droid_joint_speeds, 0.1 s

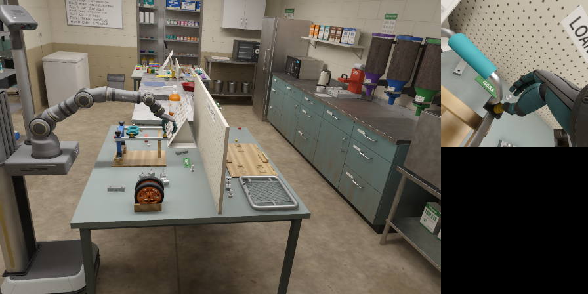R joints 1 48 3 48 -3 47 2, 691 21 210, 0 0 -100, 100 0 0, 26, tips 13 22 104, 18 60 105, 4 60 106. Torso joints 582. Base. Camera 638 -1659 831, 19 90 -38, 98 -17 8

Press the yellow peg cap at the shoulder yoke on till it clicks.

[0.01, -0.11, 0.00, 0.15, 0.00, -0.06, 0.00, 0.61, 0.007, -0.014, -0.006, 0.000, 0.000, 0.000, 0.000, 0.000, 0.000, -0.001, 0.000, 0.000, 0.00]
